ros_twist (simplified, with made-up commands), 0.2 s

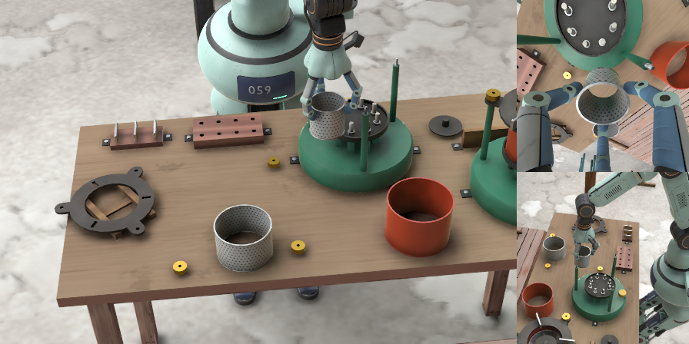R 426 104 225, 1 0 -100, 99 16 1, 69, tips 0 -42 146, 37 21 146, -37 22 146. Base. Camera 1838 -93 1289, -75 2 -66, 8 100 -5

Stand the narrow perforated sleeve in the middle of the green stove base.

twist: {linear: {x: -0.180, y: 0.125, z: 0.062}, angular: {x: 0.00, y: 0.00, z: 0.00}}
gripper: {position: 0.054}
thumb: {thumb_x: 0.000, thumb_y: 0.000, thumb_z: 0.000}
index: {index_x: 0.000, index_y: 0.000, index_z: 0.000}
middle: {middle_x: 0.000, middle_y: 0.000, middle_z: 0.000}
cmd_vel: {linear: {x: 0.000, y: 0.000}, angular: {z: 0.00}}
